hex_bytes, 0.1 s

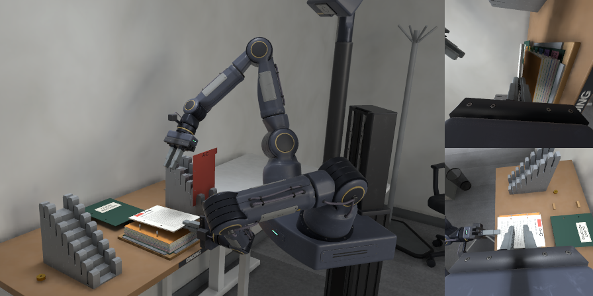R -165 477 1463, -35 79 -51, -82 0 57, 18. L -96 661 1378, -82 5 57, 4 100 -3, 3. Base. Camera 746, 1 27 96, 100 -4 0

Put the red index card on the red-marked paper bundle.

78C84D71B805874805DEE7C6803805800800800FFF800800800
